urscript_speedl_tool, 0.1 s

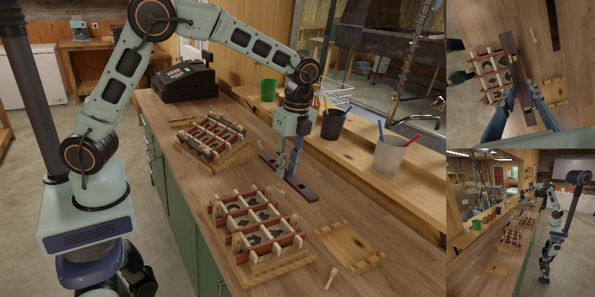R 190 433 662, 0 100 0, 91 0 41, 28. Base. Camera 650, 1 49 87, 100 -2 0

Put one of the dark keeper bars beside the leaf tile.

speedl(in_tool([-0.001, 0.001, 0.174, 0.01, 0.00, 0.08]), a=5)
rq_move(223)
set_base([0.000, 0.000, 0.00])
